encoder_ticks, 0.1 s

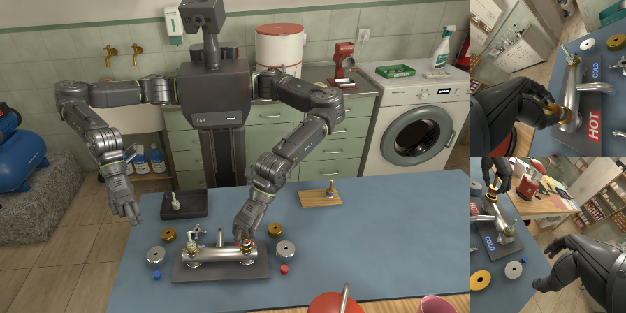R joints 114 53 -115 99 89 -48 24, 585 -214 187, 0 0 -100, 91 41 0, 50, tips 13 8 104, 20 71 106, 6 70 105, -8 34 55, -18 33 50. L joints 97 31 -106 81 97 -42 2, 621 76 117, 0 0 -100, -70 72 0, 18, tips 14 -22 105, 21 -53 105, 6 -53 105, -8 -35 47, -18 -35 43. Torso joints 680. Base. Camera 1136 67 735, -82 -1 -57, 3 100 -6
3348,2647,744,3173,3058,1498,2324,50,13,8,104,20,71,106,6,70,105,-8,34,55,-18,33,50,3156,2406,840,2967,3149,1570,2076,18,14,-22,105,21,-53,105,6,-53,105,-8,-35,47,-18,-35,43,680,0,0,2048

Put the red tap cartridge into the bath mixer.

3349,2648,744,3174,3058,1498,2324,50,13,8,104,20,70,106,6,70,105,-8,34,55,-18,33,50,3142,2406,836,2967,3136,1584,2079,3,15,-40,99,19,-44,103,5,-45,102,-8,-35,48,-18,-35,43,680,0,0,2048
